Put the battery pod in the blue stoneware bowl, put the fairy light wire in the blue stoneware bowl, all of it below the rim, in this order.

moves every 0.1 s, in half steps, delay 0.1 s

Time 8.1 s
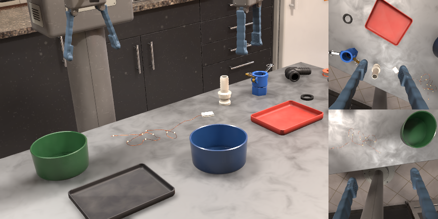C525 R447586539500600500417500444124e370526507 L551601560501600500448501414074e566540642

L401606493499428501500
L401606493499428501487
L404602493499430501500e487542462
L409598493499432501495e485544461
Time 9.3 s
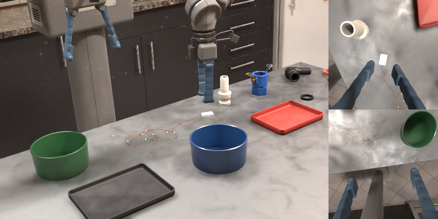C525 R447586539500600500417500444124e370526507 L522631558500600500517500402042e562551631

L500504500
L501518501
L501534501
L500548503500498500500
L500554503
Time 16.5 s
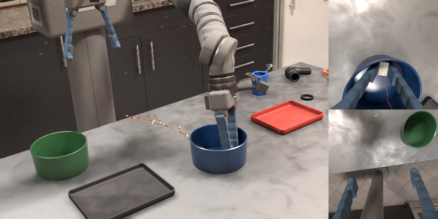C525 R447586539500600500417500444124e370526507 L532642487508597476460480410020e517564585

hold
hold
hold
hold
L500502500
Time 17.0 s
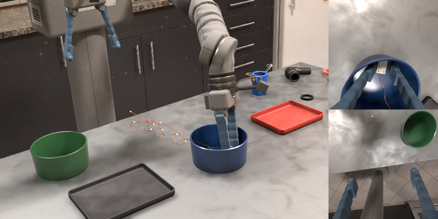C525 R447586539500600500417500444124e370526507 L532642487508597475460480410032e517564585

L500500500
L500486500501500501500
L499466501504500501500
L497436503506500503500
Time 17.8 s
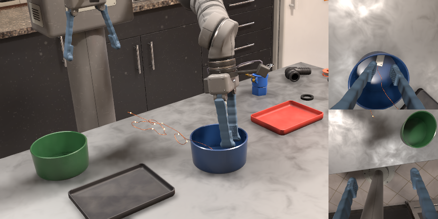C525 R447586539500600500417500444124e370526507 L531628488507598480461484409032e519555584

L441406501510480507521
L415420499509470508500
L395434496507464510534
L384444494507460510500
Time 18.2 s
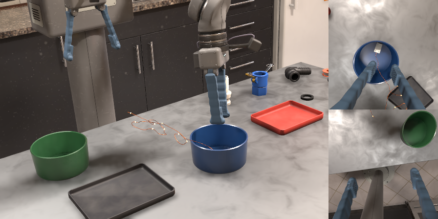C525 R447586539500600500417500444124e370526507 L522613488505599485472487405056e514547581

L380448492506460508509
L384452494506462508500
L394456495506464508504
L415464496504470507500
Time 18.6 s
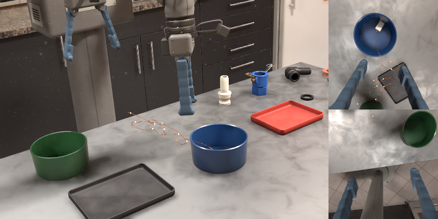C525 R447586539500600500417500444124e370526507 L503604487503599489494489401079e504543577

L433472497503478506500
L460484498503486503500
hold
hold
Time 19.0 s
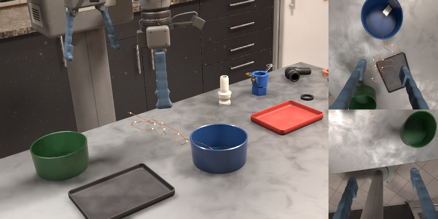C525 R447586539500600500417500444124e370526507 L492600486501600491507491401080e497540575

hold
hold
hold
L487508510500518500491e527502507
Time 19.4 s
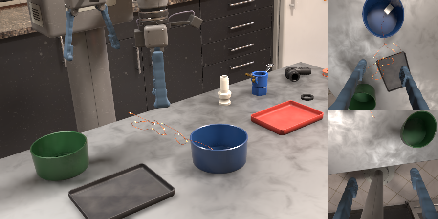C525 R447586539500600500417500444124e370526507 L492600486501600491508491401080e496540575

L476516522503536500475
L464526535506558497500
L454532545508574497462
L447534549508584497500
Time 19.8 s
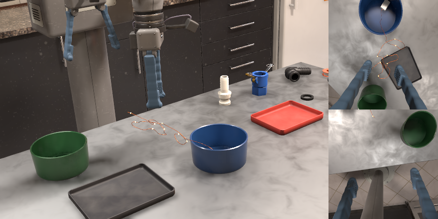C525 R447586539500600500417500444124e370526507 L487603491500600493481494402038e503543577

L447536552510586498488
L451540548510582498500
L457544542510570498500
L469550529507548498500
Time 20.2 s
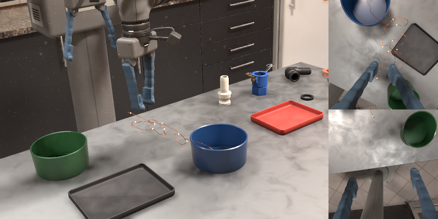C525 R447586539500600500417500444124e370526507 L479609498500600498439498421026e507549578

L482554516
L493552507
L497546503
L500530500
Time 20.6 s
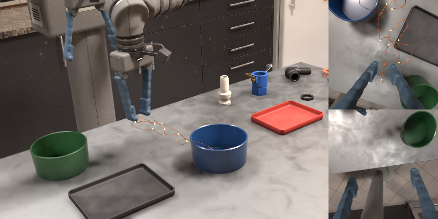C525 R447586539500600500417500444124e370526507 L477618500500600500431500428026e506554579

L500516500500500500474
L500506500
hold
hold
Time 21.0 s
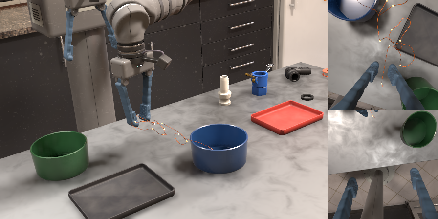C525 R447586539500600500417500444124e370526507 L477620500500600500431500428000e506555579

hold
hold
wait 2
L520500497500518500500
L539498494499538499500
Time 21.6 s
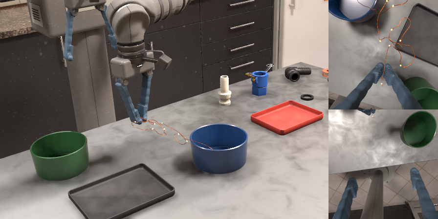C525 R447586539500600500417500444124e370526507 L477620500500600500431500428000e506555579

L565498490499560496500
L583498489497574494500
L593496487497584494500
L599496487497588494500
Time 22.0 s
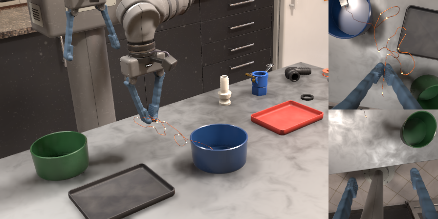C525 R447586539500600500417500444124e370526507 L487619499502600499411501454000e510556580

L599496487497592492500
L599498487497592492500
L599498484497592492500
L600498486497592492500
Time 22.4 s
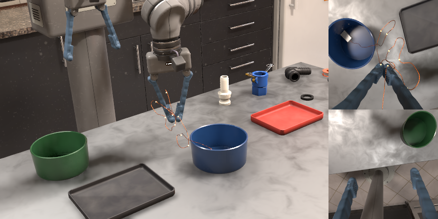C525 R447586539500600500417500444124e370526507 L503619497504600496400504504000e514557582

L597496486496592493500
L597496486496592493500
L597496486496590493500
L590502484496586493500
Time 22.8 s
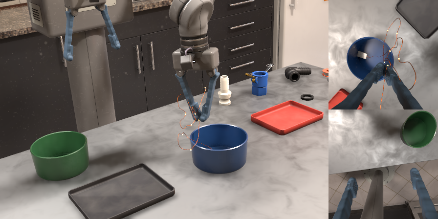C525 R447586539500600500417500444124e370526507 L519618494504600492415508552000e517556583

L571520487496568493500
L548542488494546492500
L524562490493526493500
L508572491493512496500
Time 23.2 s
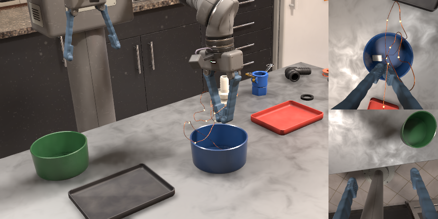C525 R447586539500600500417500444124e370526507 L530622492503599488439512579000e516557583

L503576491491504497500
L498576493491500497500
L496568493
L497558494494500497500
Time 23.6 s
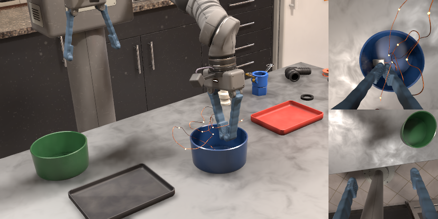C525 R447586539500600500417500444124e370526507 L531634491505599484442516580000e516563584

L499536496
hold
L501506499
hold
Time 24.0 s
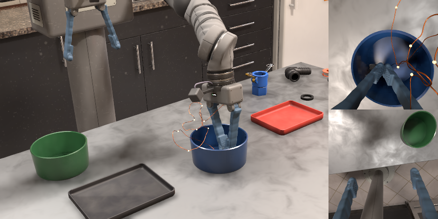C525 R447586539500600500417500444124e370526507 L530640491506598482442518580000e515565584

hold
hold
R511506486501506499494
R525514468501512499483
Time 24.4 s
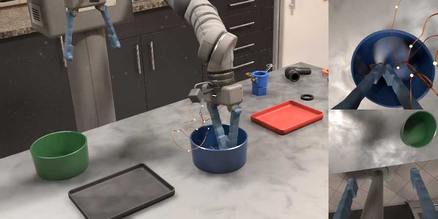C525 R447586538500600500417500445124e370526507 L530640491506598482442518580000e515565584

R544524445503522497500
R560532430504530496471
R571538415504536493500
R578542405506540491487
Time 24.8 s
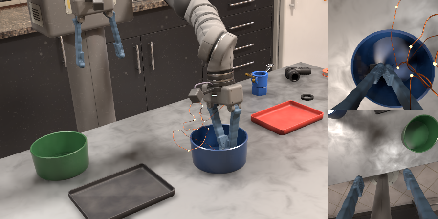C525 R456590528502600503410503457095e373530506 L530640491506598482442518580000e515565584

R582544401506542491500
R583544400506542491487
R583546400506542491500
R585544398503542491487
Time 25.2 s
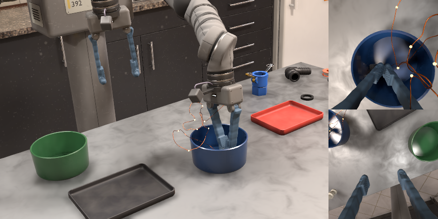C525 R469597512507600506402508480069e381535506 L530640491506598482442518580000e515565584

R583544397503544491500
R585544398503544491488
R585544398504544490500e574544510
R583544400504542490489
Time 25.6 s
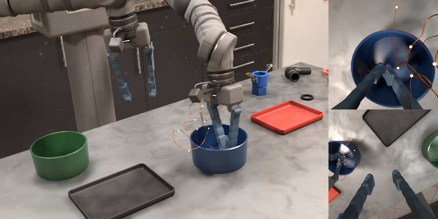C525 R483605496512599507401512504043e393541507 L530640491506598482442518580000e515565584

R579542404503540491500
R573540412503536491496
R560532430501530493500
R544522448500522494500
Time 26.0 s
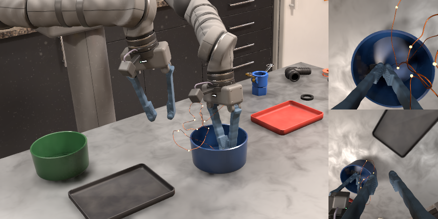C525 R494611481517598507404515525028e407546510 L530640491506598482442518580000e515565584

R525512468499514496500
R512506484
hold
hold
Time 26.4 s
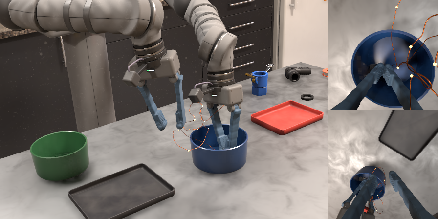C525 R498613478519598505406516530028e411547512 L530640491506598482442518580000e515565584

R501500499
hold
hold
R504518501
R506536503
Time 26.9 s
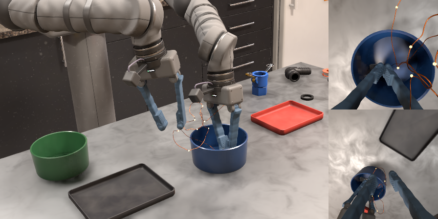C525 R498613477519598505406517530028e411548512 L530640491506598482442518580000e515565584

R507550504
R504550504
R503536503
hold
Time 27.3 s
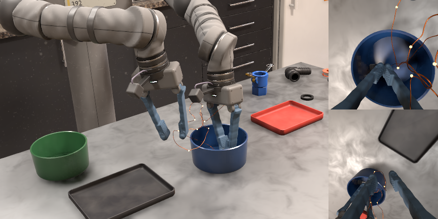C525 R499621478519598505406517530028e412552513 L530640491506598482442518580000e515565584

hold
hold
R500502500500500500472
hold
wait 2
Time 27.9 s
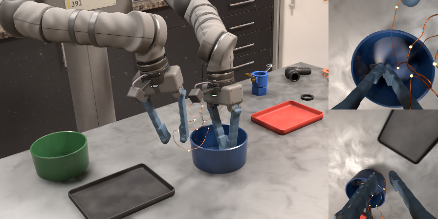C525 R499622478519598505406517530028e412552513 L530640491506598482442518580000e515565584

hold
hold
hold
hold
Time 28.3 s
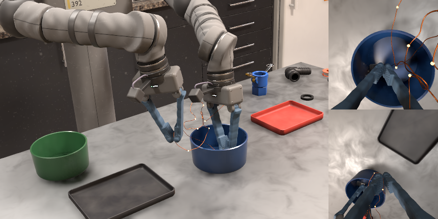C525 R499622478519598505406517530000e412552513 L530640491506598482442518580000e515565584

L501480504501500501510e508484500
L502460507506500503525
L506432511509498503500
L505418515510498504538
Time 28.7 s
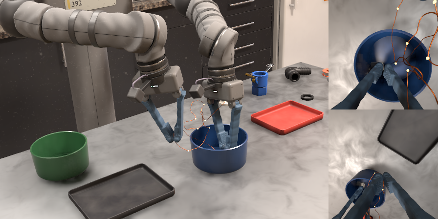C525 R499622478519598505406517530000e412552513 L531635492505599484442516580025e516562584

L513412524510496504500
L525416538510496504516
L546428559510494504500
L564440578510492504516
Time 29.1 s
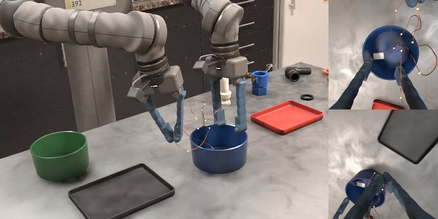C525 R499622478519598505406517530000e412552513 L534621497503599489440511579057e523557587

L577448593509490503500e603492572
L581452598509488503517
L581452600509488503500
L581452600507488504516
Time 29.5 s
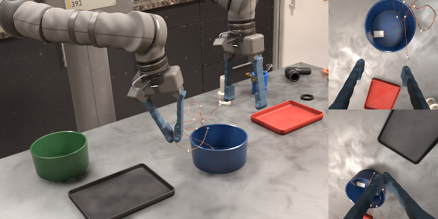C525 R499622478519598505406517530000e412552513 L546613512503600493435507575089e540556599

L582452602509490506500
L581454600509490506514
L579456596509490503500
L572458589509490503506
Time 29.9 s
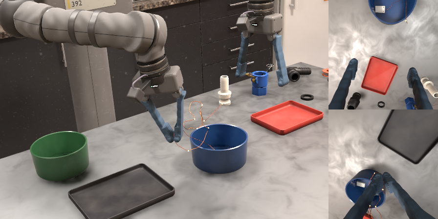C525 R499622478519598505406517530000e412552513 L559605528501600497430503572118e551553612

L561466572506490503500
L545474554
L526486533504496501500
hold
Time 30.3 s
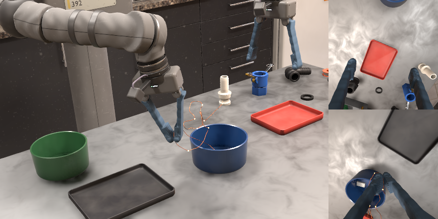C525 R499622478519598505406517530000e412552513 L568600538500600499427501569124e557551620

hold
hold
hold
hold
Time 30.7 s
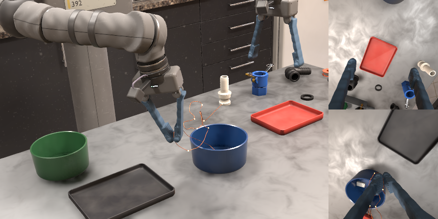C525 R499622478519598505406517530000e412552513 L568600539500600500427500569124e557550620

hold
R508494491486492509500
R520490483473482519500
R528486477461474526500
R531484471455470529500
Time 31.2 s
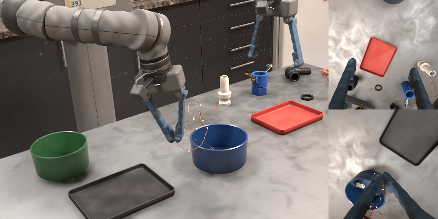C525 R500621476514599498404514524000e419549515 L568600538500600500427500569124e557550620

R531482468454468531500
R532480467454468530500
R533480468454468531500
R532480467452470529500
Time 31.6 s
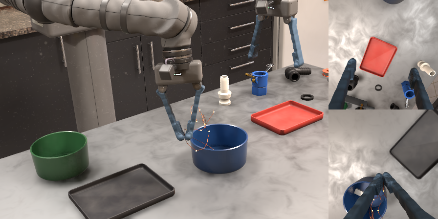C525 R505618472500597475400501504000e431545523 L568600538500600500427500569124e557550620

R532480470451470531500
R533478471451470531500
R533478471455470529500
R531480474461472526500
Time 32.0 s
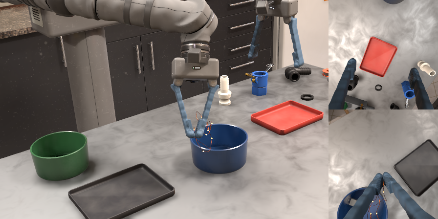C525 R511615467491586449402483489000e441545531 L568600538500600500427500569124e557550620

R521486481471480519500
hold
hold
hold
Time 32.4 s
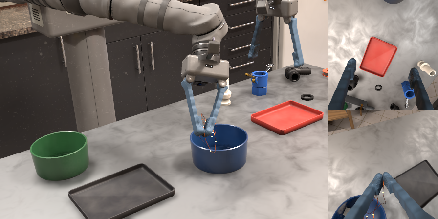C525 R514613464489576436406471482000e445546535 L568600538500600500427500569124e557550620

hold
hold
hold
hold
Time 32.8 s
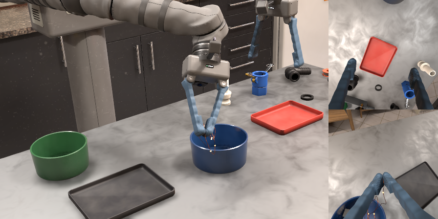C525 R514613464489576435406471482000e445546535 L568600538500600500427500569124e557550620

hold
R510504515501500499500
R519508532501500496500
R531514552500500494500
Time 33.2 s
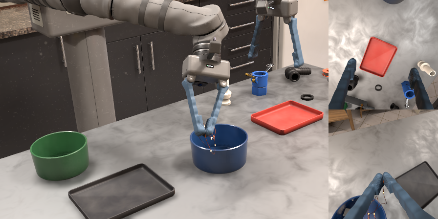C525 R515613466489576436406472482000e445546536 L568600538500600500427500569124e557550620

R534516560500500494500
R536518566500500494500
R537518566501502493500
R536524563504502490500e512516517
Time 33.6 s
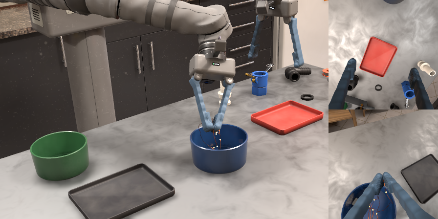C525 R521616476492576436405475482000e448547538 L568600538500600500427500569124e557550620

R535530556510502487500
R528544541520502483500
R522552527529504478500
R514560517538504475500
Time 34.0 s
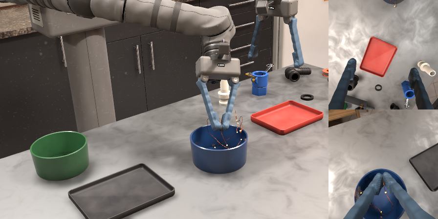C525 R526622483498582443403485482000e448550539 L568600538500600500427500569124e557550620

R513564513541504472500
R514564511541504472500
R514562511541504472500
R514558511538504475500
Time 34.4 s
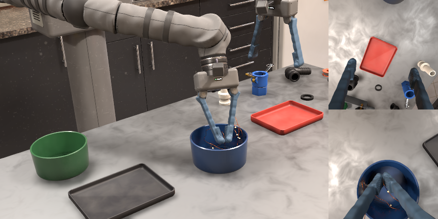C525 R528632485509592462401503484000e444556536 L568600538500600500427500569124e557550620

R510550510532504478500
R507536507522502485500
hold
hold
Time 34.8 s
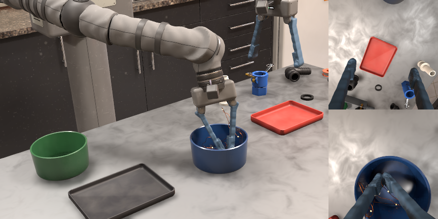C525 R529639486517596476402515487000e443560536 L568600538500600500427500569124e557550620

hold
hold
hold
hold
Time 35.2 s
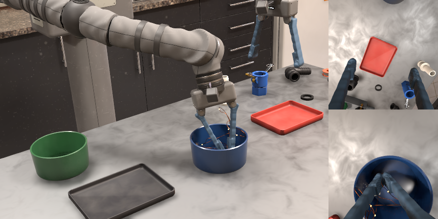C525 R529639487518596477402515486000e443560536 L568600538500600500427500569124e557550620

hold
hold
hold
R500500500500500500514
hold
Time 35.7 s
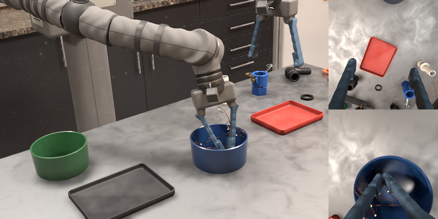C525 R529639487518596477402515486000e443560536 L568600538500600500427500569124e557550620

hold
hold
hold
hold
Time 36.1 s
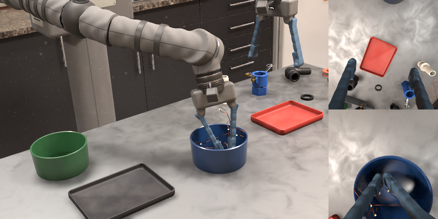C525 R529639487518596477402515486014e443560536 L568600538500600500427500569124e557550620

hold
R497486492
R494470480500500500506
R493446476
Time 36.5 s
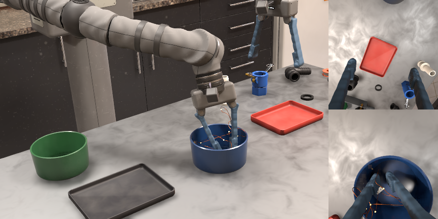C525 R529638486518596477402515486019e443559535 L568600538500600500427500569124e557550620

R495428482500500500509
R497410489
R497398494500500500509
R499390499
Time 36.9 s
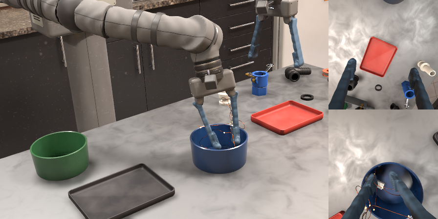C525 R528626483518595476402515486034e440552531 L568600538500600500427500569124e557550620

R497388506501500501528
R498394523510502504500
R496406541521502507526
R497426550526502508500
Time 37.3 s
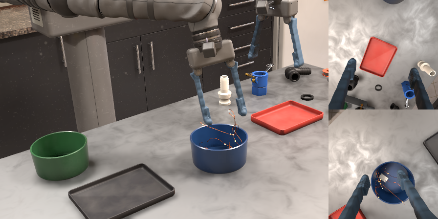C525 R528609485517596478402515487071e440542530 L568600538500600500427500569124e557550620

R498446548524502507500
R498468534
R499486518509500503500
hold
